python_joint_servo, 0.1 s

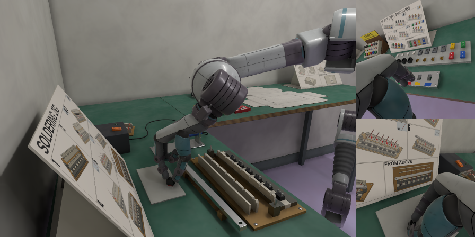R joints 95 61 -63 95 40 -103 118, 783 -536 838, 17 1 -98, 2 -100 0, 1, tips 21 42 153, 24 72 155, 9 54 90. L joints 122 30 -75 113 58 -97 77, 718 -23 1033, 0 0 -100, -100 0 0, 119, tips 22 14 152, 30 -130 154, 6 -130 154. Torso joints 340. Camera 1232 -228 1174, -80 -50 -32, -52 85 -3
right.servo_j([1.657, 1.070, -1.092, 1.665, 0.696, -1.790, 2.053])
right.gripper.move(0.001)
right.move_thumb(0.021, 0.042, 0.153)
right.move_index(0.024, 0.072, 0.155)
right.move_middle(0.009, 0.054, 0.090)
left.servo_j([2.136, 0.522, -1.305, 1.975, 1.014, -1.700, 1.339])
left.gripper.move(0.119)
left.move_thumb(0.022, 0.014, 0.152)
left.move_index(0.030, -0.130, 0.154)
left.move_middle(0.006, -0.130, 0.154)
torso.move(0.340)

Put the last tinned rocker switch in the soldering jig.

right.servo_j([1.658, 1.071, -1.091, 1.665, 0.697, -1.792, 2.052])
right.gripper.move(0.000)
right.move_thumb(0.023, 0.059, 0.147)
right.move_index(0.027, 0.056, 0.149)
right.move_middle(0.009, 0.054, 0.086)
